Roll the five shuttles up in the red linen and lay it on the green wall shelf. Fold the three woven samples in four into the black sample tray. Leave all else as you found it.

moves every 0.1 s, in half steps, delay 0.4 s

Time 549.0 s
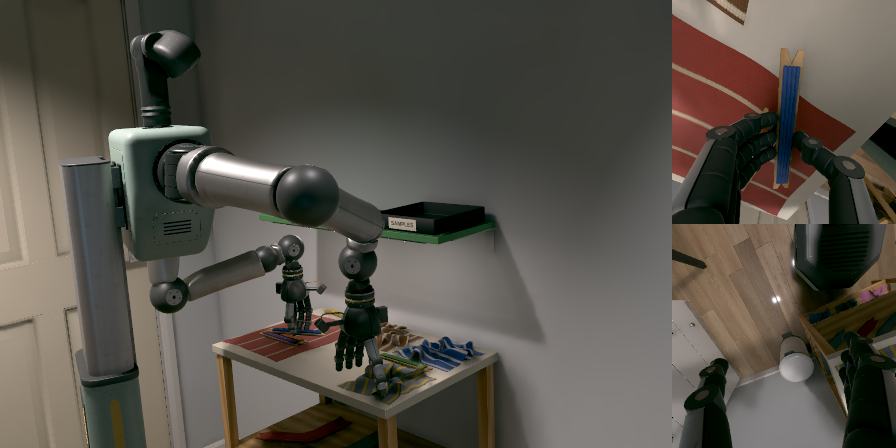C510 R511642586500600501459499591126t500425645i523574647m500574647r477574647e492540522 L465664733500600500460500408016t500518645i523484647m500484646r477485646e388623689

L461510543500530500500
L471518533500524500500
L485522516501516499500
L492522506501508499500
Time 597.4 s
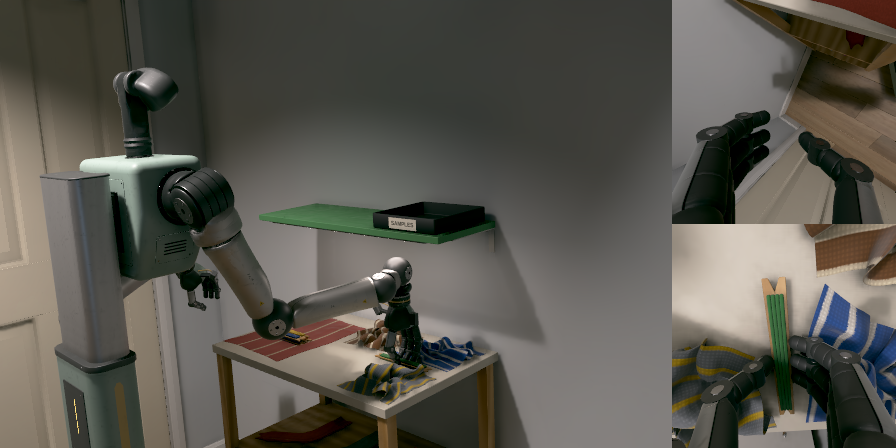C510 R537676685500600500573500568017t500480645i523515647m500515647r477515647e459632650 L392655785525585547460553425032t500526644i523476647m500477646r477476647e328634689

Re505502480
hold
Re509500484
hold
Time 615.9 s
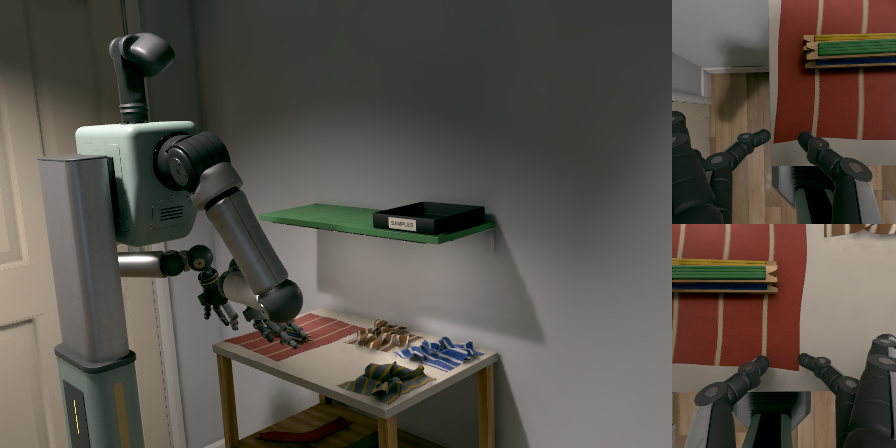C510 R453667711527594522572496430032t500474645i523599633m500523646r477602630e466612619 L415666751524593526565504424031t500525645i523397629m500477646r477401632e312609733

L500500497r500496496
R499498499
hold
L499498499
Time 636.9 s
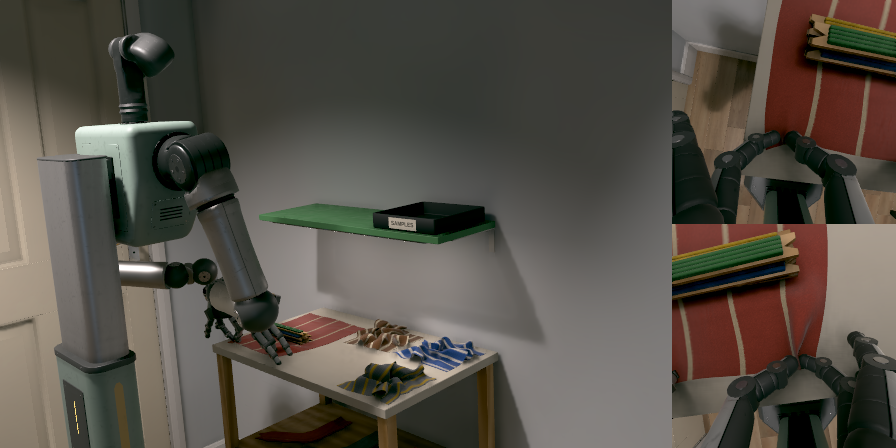C510 R445675718525594524561504420000t500507640i523578645m500523645r477589639e454617624 L419674747526594523576495435005t500510644i523399630m500488646r477400631e314612728

R509470505499496501500t500501500m500495499 L509472505497502503500t500500502m500499503
R510472507 L512470508t500499502
R512472508499498501500 L510472510499502501500m500503501
R512472511497498503500i500500499m500494498 L512472514499504501500t500499500m500503500
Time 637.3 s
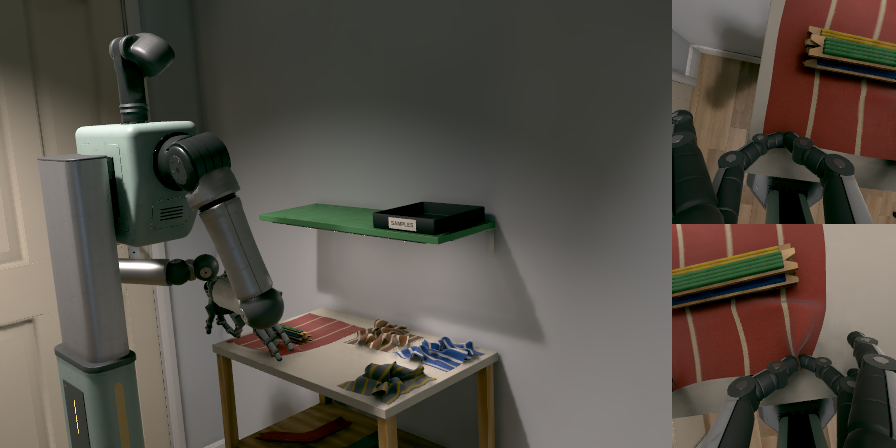C510 R447671719525594523561504421000t500507641i523578645m500523645r477580644e459615627 L419670749525594524576497435000t500506643i523403634m500494643r477404634e316612731

R513474512497496503500 L513474512497504503500t500491496i500498498m500514494r500502502
R515476511499496501500r500501500 L515476514497504503500t500495498i500504503m500506497r500507506
R516478512499496501500i500501500 L516476515
R516480515497498503500 L516480515497502503500m500505498
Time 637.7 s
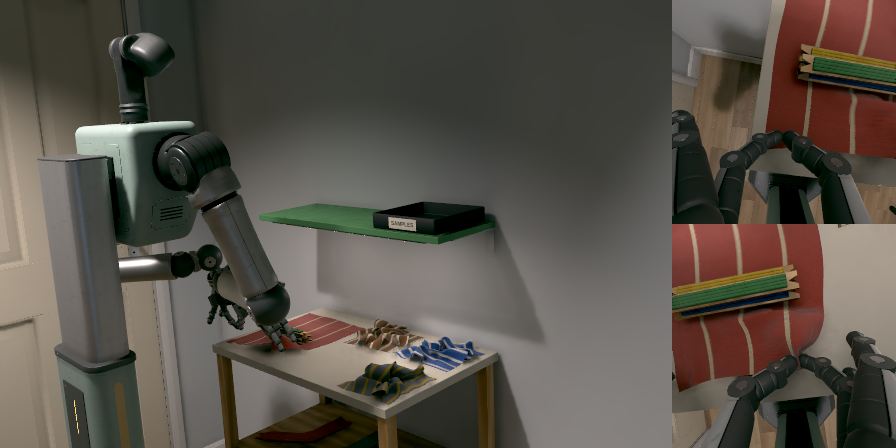C510 R449665721523595523562503422000t500506641i523577646m500523645r477577646e460615629 L422664751524595522575497434000t500507645i523401632m500492647r477397629e320615723

R516484515497498503500 L516484518497504503500t500497498m500505498
R518484516497496503500r500500499 L519486518497504503500i500496497
R520486516497496503500 L519486518497504503500m500505498
R519490515497498503500 L518488516497502503500i500496497
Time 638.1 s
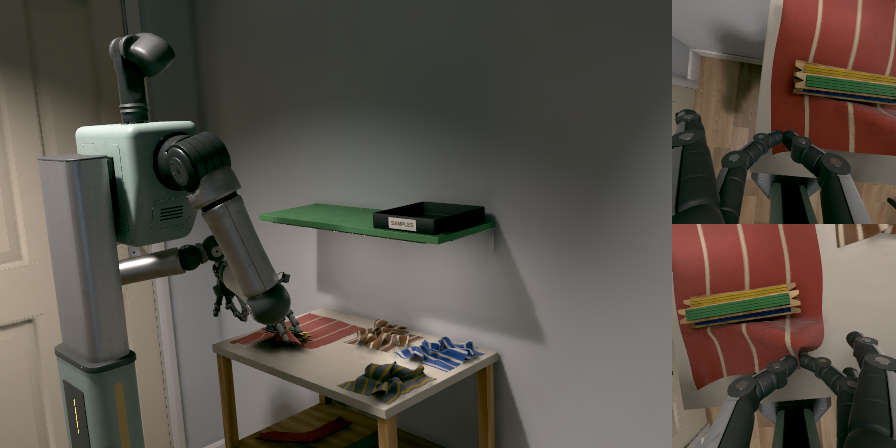C510 R453660724520595522565503424000t500506641i523577645m500523645r477578645e459615632 L425659754523595519573497432000t500506645i523407637m500493647r477403634e328618718

R515492514 L516490515497502503500
R512492511499498501500 L512494511
R507494507 L507496507m500504498
hold
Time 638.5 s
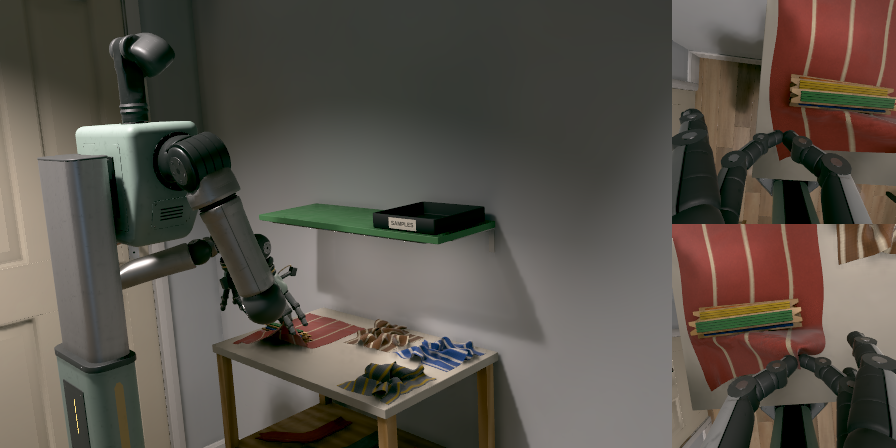C510 R457657728517596520566504425000t500506641i523577645m500523645r477577645e456616635 L429656758521597516571496430000t500507645i523406637m500493647r477404635e337620715

Lt500497499
hold
hold
R504500504 L497500497t500498499i500498498
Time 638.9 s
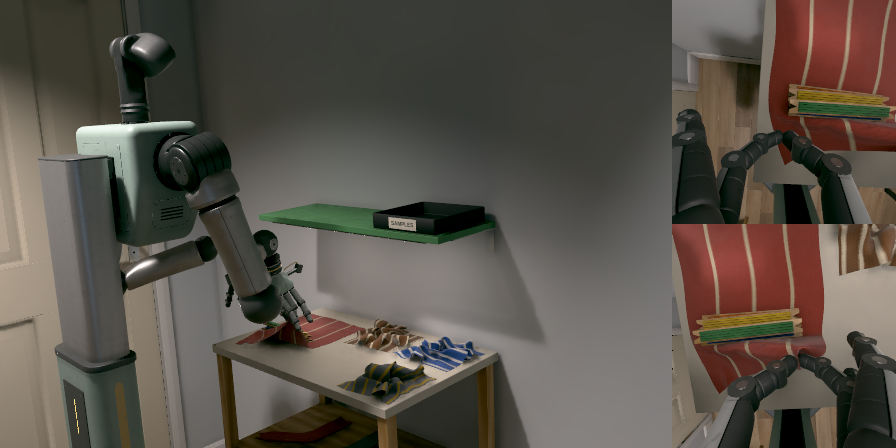C510 R459656730516597519567504426000t500506641i523577645m500523645r477578645e455616637 L432655761520597515571496429000t500507645i523406636m500493647r477404635e341620716

R509500508497500500500 L496500496501502499500t500505500i500496497m500496500r500499499
R512498511 L493500493503502497500t500519501m500483501r500496496
R513498515496500502500 L491502492504500498500t500525500m500474500r500494494
R516502518496498502500 L490502490506500497500t500524500i500496496r500494495
R518502519494498500500 L490502490504502496500i500496496
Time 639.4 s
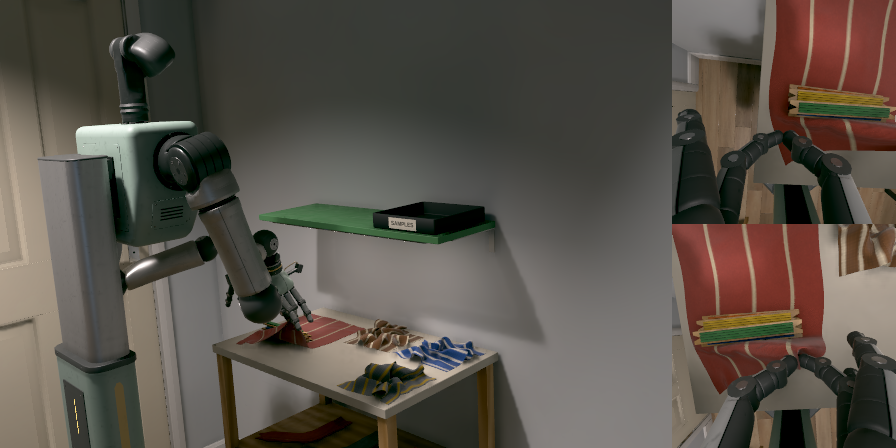C510 R460656731516597519567503426000t500506641i523577645m500523645r477578645e454616638 L432655761520597515571496429000t500507645i523406637m500492646r477404635e340620715

R519502518494500500500 L490502488504502496500
R519504518496500502500 L490502488504502496500i500498498
R518508516496500502500 L488502492504500496500i500497498
R518510516493498502500 L490502490504500496500t500500499m500501500
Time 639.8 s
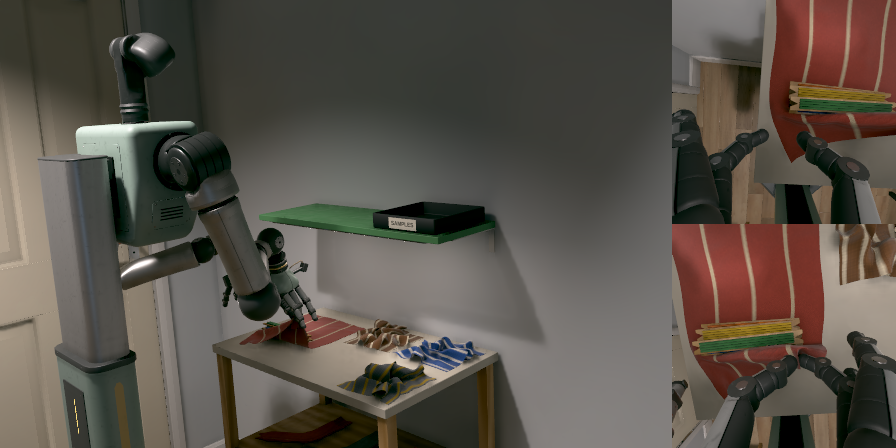C510 R464657735515598516568502426000t500506641i523577645m500523645r477578645e453616644 L430656759522596518570497428043t500530645i523403634m500469647r477398629e334619716

R518514516493498502500 L490502490504502496500t500499500
R516516515494500503500 L490502490504502496500i500496497
R513518512493500502500r500500501 L491502489504500496500i500496496
R513518509492498503500 L491502492503500497500i500496496
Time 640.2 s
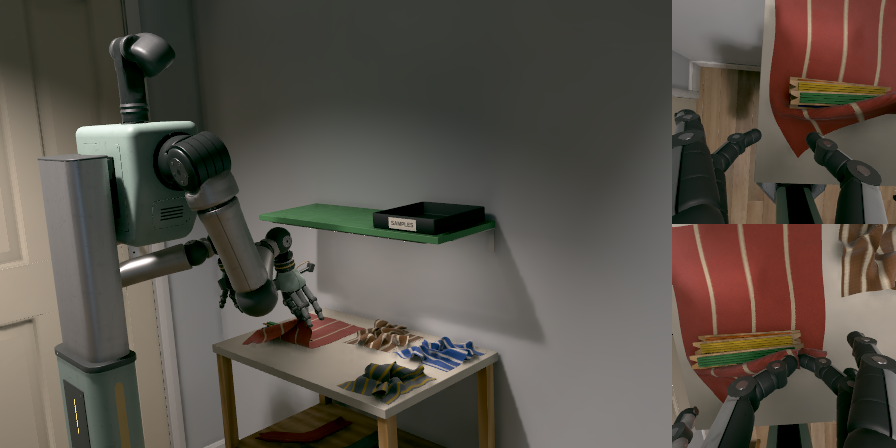C510 R468659739514598511568499426000t500506641i523577645m500523645r477578645e451615650 L428657757525595520569497428052t500535645i523404635m500466646r477397629e328618718

R512518508490500505500 L494500495503502497500
R509518505489500506500r500499500 L497498494
R506518505490500507500
R503516503493500504500
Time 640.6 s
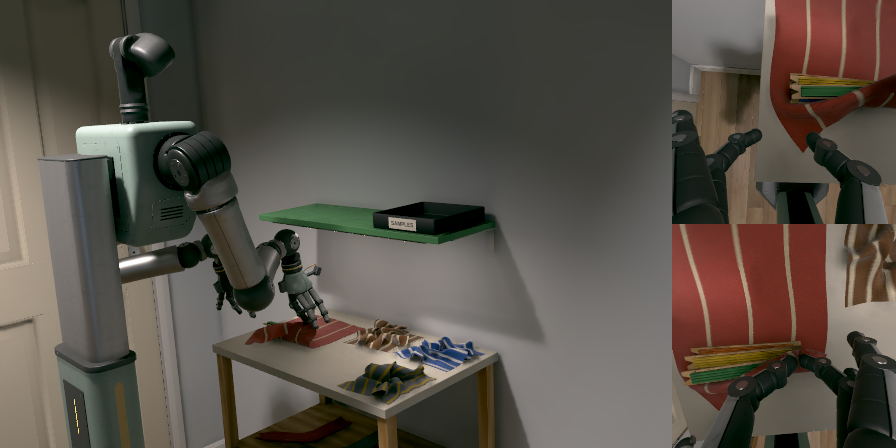C510 R471663742511599505568496427000t500506641i523577645m500523645r477579645e449613656 L426657756528593523568497427050t500534645i523400632m500467646r477397629e322616721

R503510500494500503500
R501506499496500502500
hold
hold
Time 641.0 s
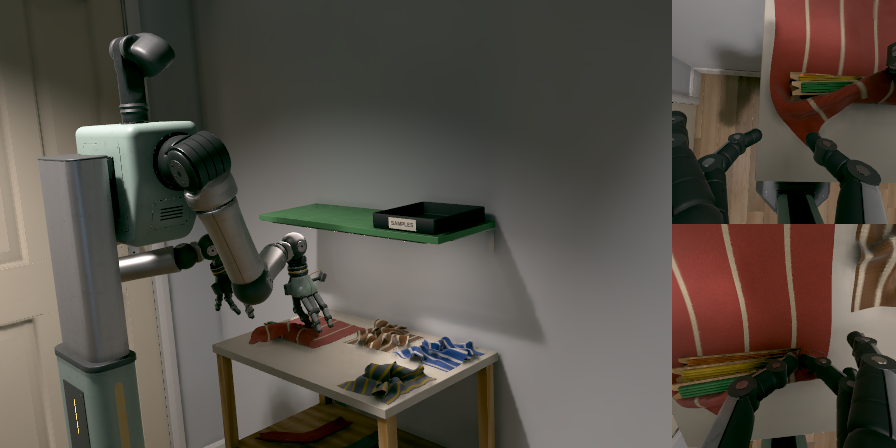C510 R473667744506600498569494428000t500506641i523577645m500523645r477577645e447611662 L425657755529593524568497427050t500534645i523398629m500467646r477397629e321615721

hold
hold
hold
hold
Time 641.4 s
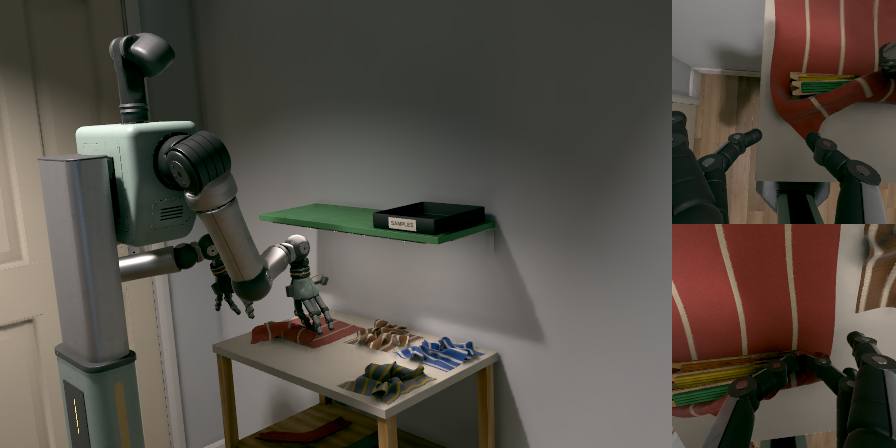C510 R473669744505600495569493428000t500506641i523577645m500523645r477578645e447610664 L425657755529593523568497427050t500534645i523398629m500467646r477397629e321615721

R501500496
hold
R500498497
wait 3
L501500496499494501500t500499500
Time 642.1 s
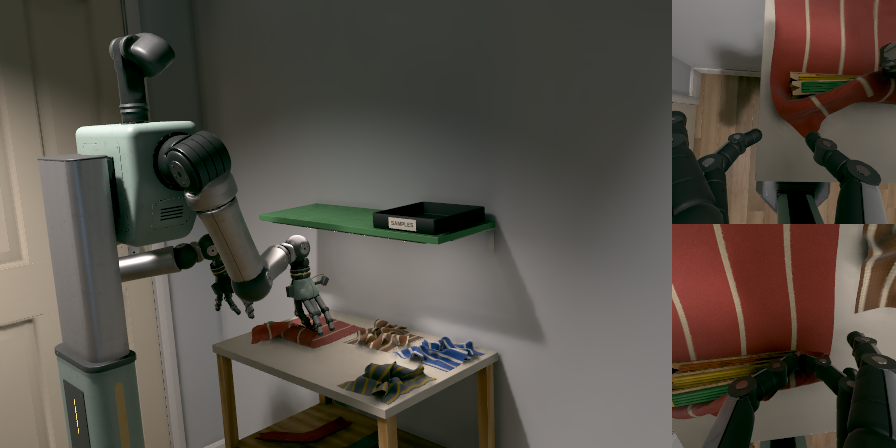C510 R473669744505600495569493428000t500506641i523577645m500523645r477578645e447611664 L425657755529593523568497427050t500534645i523398629m500467646r477397629e321615721

L505500494499490501500t500496500m500504500
L510500493497486503500t500495500m500505500
L511502491494482503500t500495500m500505500
L512504490494478503500t500499500m500501500
L515506487494476503500t500493498i500501501m500509498r500501501
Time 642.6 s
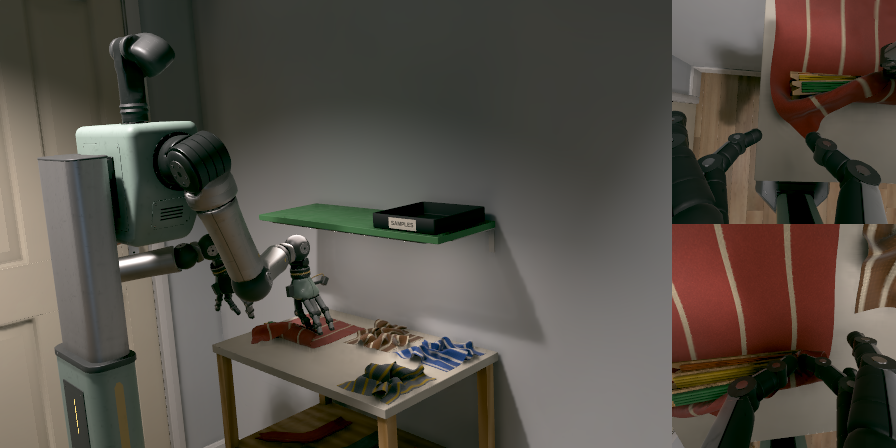C510 R473669744505600495569493428000t500506641i523577645m500523645r477578645e447611664 L426657755528593524570497429049t500534645i523398629m500467646r477397629e322615725

L517508488493476504500t500498500i500499500m500501500r500501500
L517510488493474504500t500496499m500505499
L518510487493474504500t500500501m500498501r500499499
L518512487493476504500m500499501r500498498
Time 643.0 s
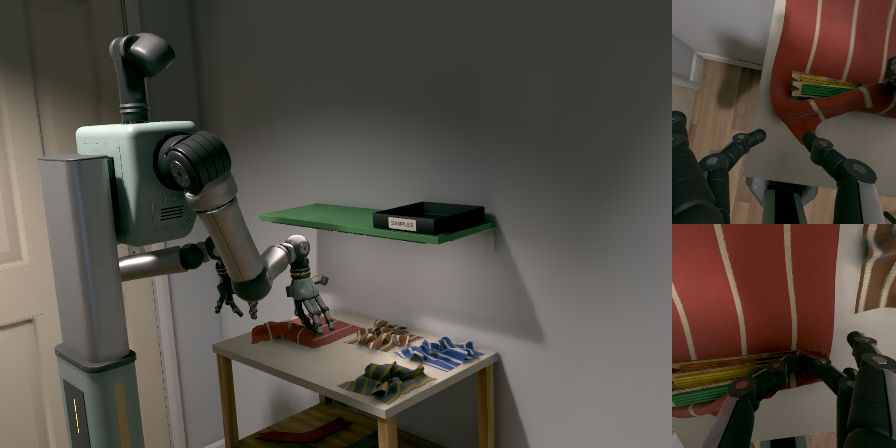C510 R473669744505600495569493428000t500506641i523577645m500523645r477578645e447611664 L428658753523594524580496440041t500530645i523398629m500472646r477397629e327615733

L518514487494476503500
L517514488494476503500r500496496
L517516488493476502500r500496496
L518520487493476502500
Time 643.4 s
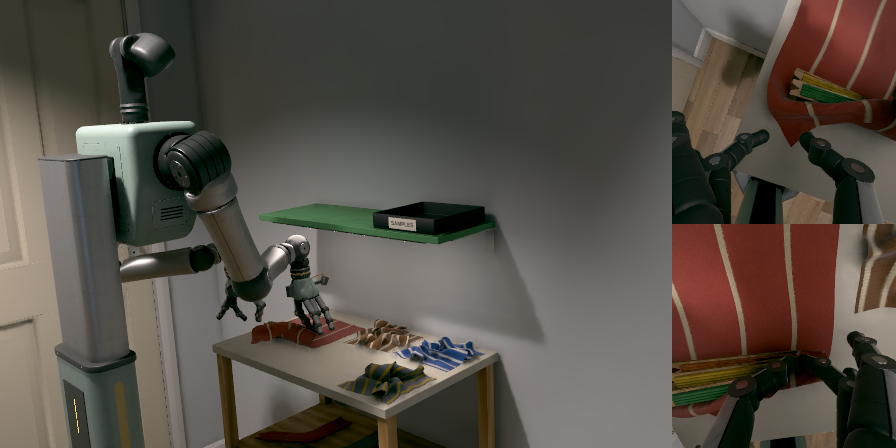C510 R473669744505600495569493428000t500506641i523577645m500523645r477578645e447611663 L432661751515596523590496457034t500527645i523397629m500475646r477401632e336617735

L517520488493478502500
L514520491494482500500
L510516493497488500500
L505510494499492501500
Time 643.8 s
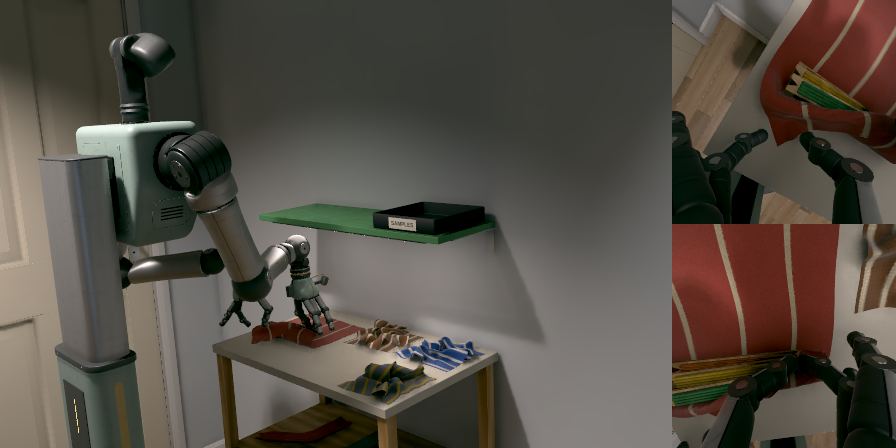C510 R473669744505600495569493428000t500506641i523577645m500523645r477578645e447611663 L436665749509598520597496474036t500527645i523397629m500474647r477401632e343618735

hold
L499500499500498500500
L499498499
hold
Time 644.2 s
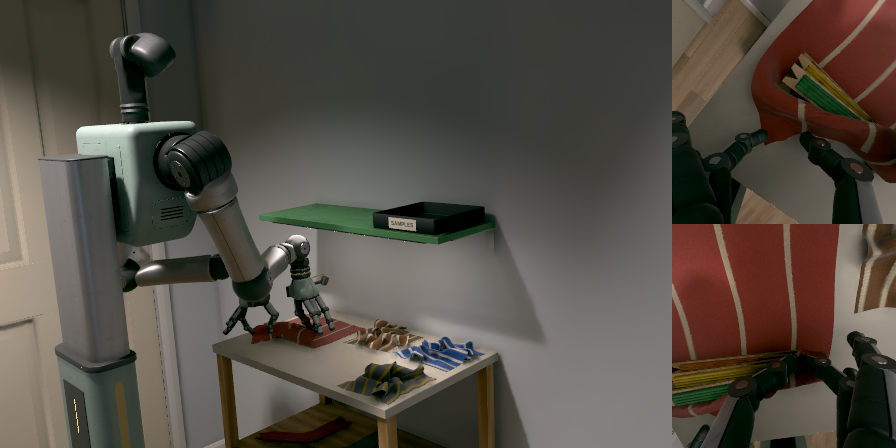C510 R473669744505600495569493428000t500506641i523577645m500523645r477578645e447611663 L438669747506598517599497487036t500527645i523397629m500474647r477401632e347618733

hold
L500502500
L499504501
L499506501
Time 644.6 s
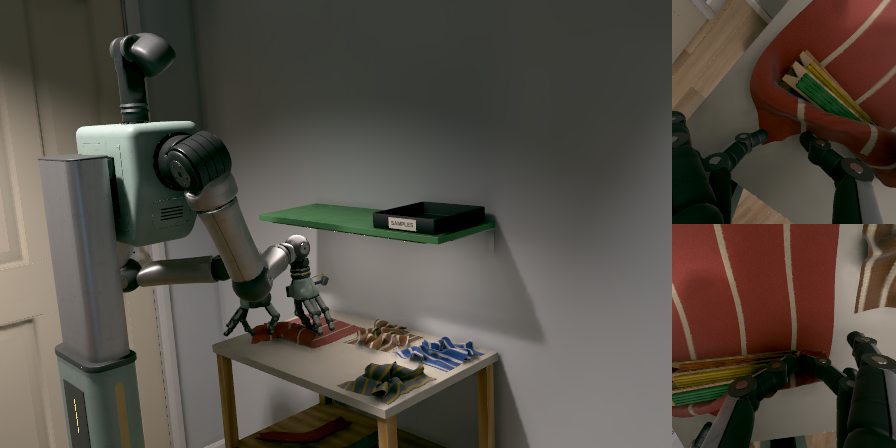C510 R473669744505600495569493428000t500506641i523577645m500523645r477578645e447611663 L438670747505598517599497488036t500527645i523397629m500474647r477401632e347618733

L500508503
L500510503
L500510500
L500508497
L500506497
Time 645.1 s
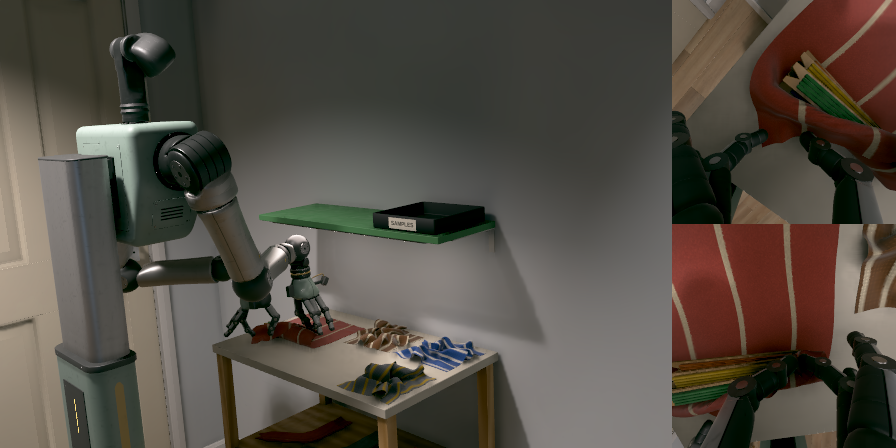C510 R473669744505600495569493428000t500506641i523577645m500523645r477578645e447611663 L438671748505598517599497488036t500527645i523397629m500474647r477401632e347619732

L499504499
L499502499
hold
hold
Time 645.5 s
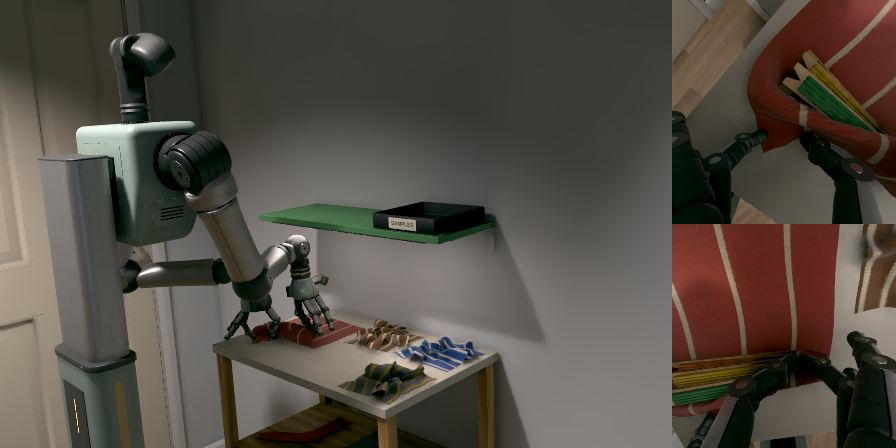C510 R473669744505600495569493428000t500506641i523577645m500523645r477578645e447611663 L439673748505598517599497488036t500527645i523397629m500474647r477401632e347619731

Lt500496500m500504500r500497497
Lt500494500m500505500
L500500497499500499500m500505500
Lt500494500m500505500
Lt500494500m500505500
L499500499501500499500t500494500m500505500
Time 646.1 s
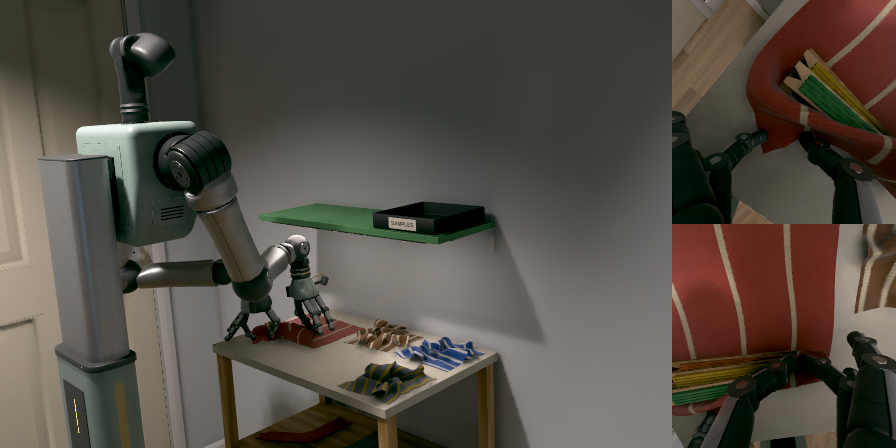C510 R473669744505600495569493428000t500506641i523577645m500523645r477578645e447611663 L438674748505598517599497488031t500525645i523397629m500476647r477401633e347619731

Lt500494500m500505500
Lt500494500m500505500
Lt500494499m500505500
L499500499499500499500t500493499m500505500
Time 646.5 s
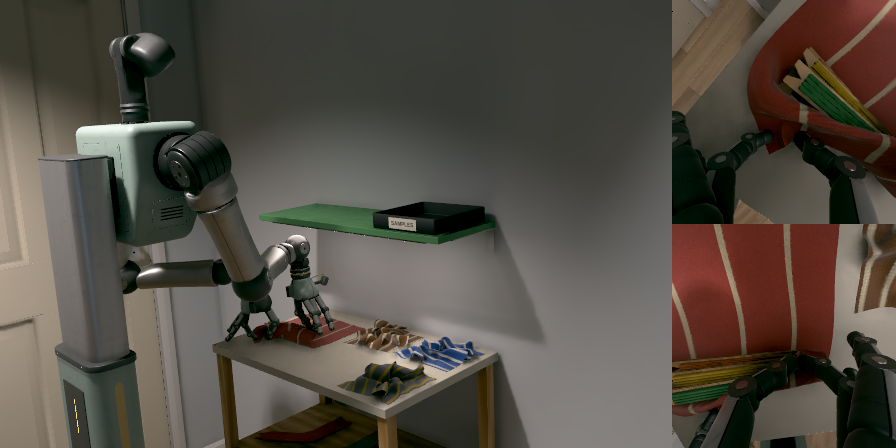C510 R473669744505600495569493428000t500506641i523577645m500523645r477578645e447611663 L439674748506598517599496488020t500519645i523397629m500482647r477402633e347619730

Lt500493499m500505500
Lm500505500
Rt500503498m500493498 Lt500499499m500505500
Rt500505497m500490497 Lm500505500
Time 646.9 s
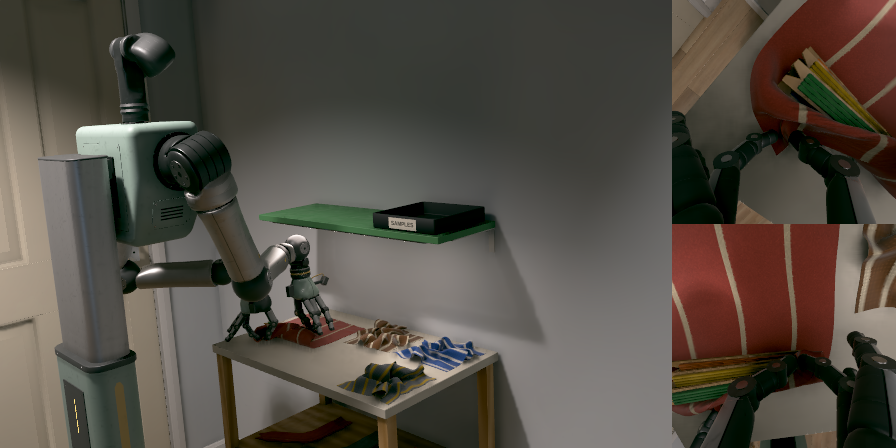C510 R473669744505600495569493428000t500506641i523577645m500523645r477578645e447611663 L439674748507598516599495488010t500514646i523397629m500487647r477402633e346619729

Rt500507496m500486496 Lm500505500
Rt500508495m500483494 Lm500505500
Rt500510493m500480492 Lm500506500
Rt500509494m500483493 Lt500495498i500501501m500505497
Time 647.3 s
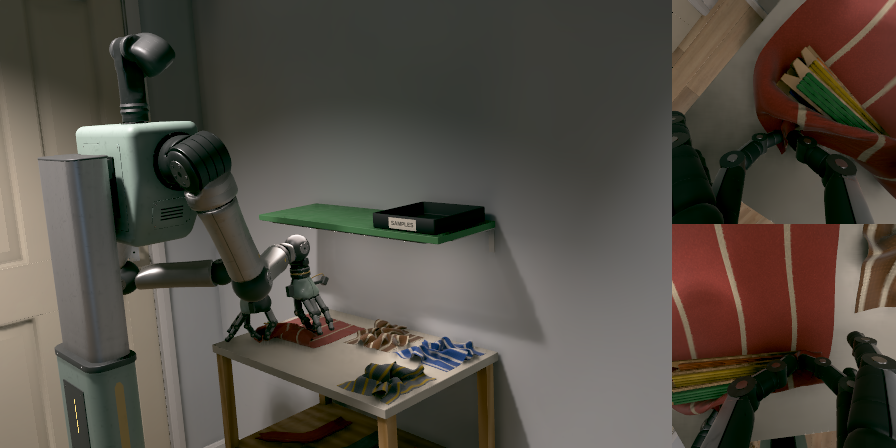C510 R473669744505600495569493428000t500506641i523577645m500523645r477578645e447611663 L439674748507598516599495488003t500514645i523397629m500493647r477402633e346619729

Rt500503498i500499500m500492498r500499501 Lt500488495i500504503m500514492r500499499
Rt500502499m500495498r500499500 Lt500482493i500506505m500522487r500502502
Rt500503498i500501500m500493498 Lt500481491i500506505m500524485r500505504
Rt500505497i500501500m500489497r500501500 L499496499503502500500t500477489i500506505m500529481r500505504
Rt500507495m500486495 L497490497i500506505m500530480r500505504
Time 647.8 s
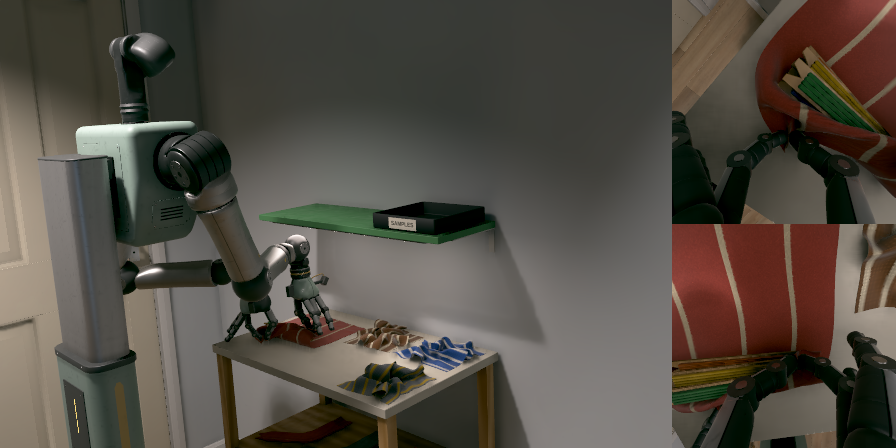C510 R473669744505600495569493428000t500506641i523577645m500522645r477578645e447611664 L438674748507598516599495488000t500514645i523398630m500497647r477402633e346619729

Rt500504497i500499500m500491497r500500501 L494484497503504500500i500507505r500504503
Rt500502499m500495498r500499500 L493478496503506500500i500507505r500503502
L493476499504512501500i500504503
Rr500500499 L492474503504518501500i500504502r500502501
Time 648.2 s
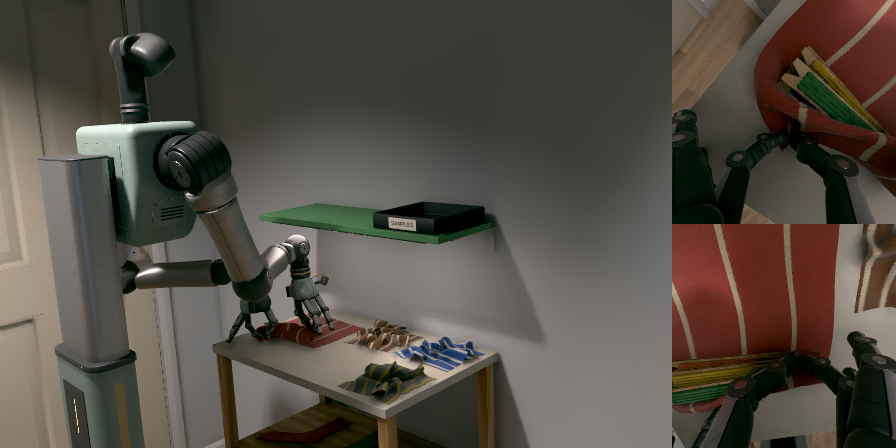C510 R473669744505600495569493428000t500505641i523578645m500522645r477578645e447611663 L438673748507598517599495487000t500513645i523406636m500496647r477407638e346619730

Ri500501500 L489474509504522501500i500501501r500502501
L485474510506524503500r500503502
L485476510506524503500i500502501r500504502e479498497
L486476512504524501500i500501500e480500489
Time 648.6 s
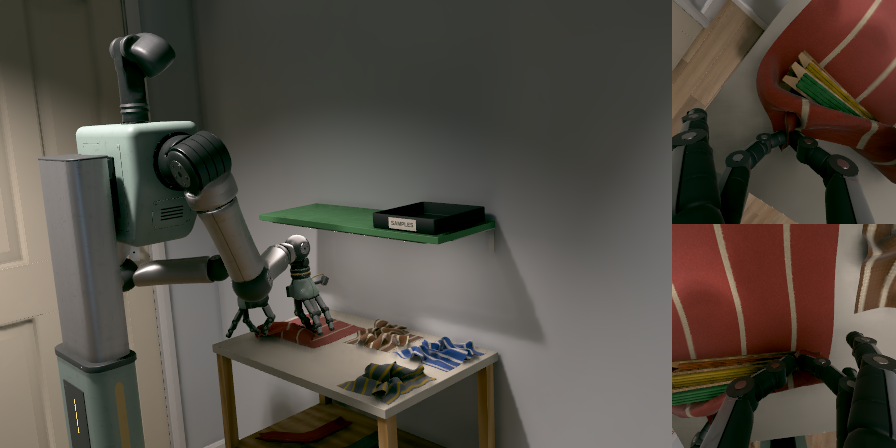C510 R473669744505600495569493428000t500505641i523577645m500522645r477577645e447611663 L437668748508598519597496478000t500513645i523412641m500496647r477411640e343618734

L488476516503524500500r500502501
L492476520501524501500i500502501r500503501
Rt500504498m500493498 L497478521501524501500i500505502
Rt500506497m500490497 L498480523501524501500r500503501
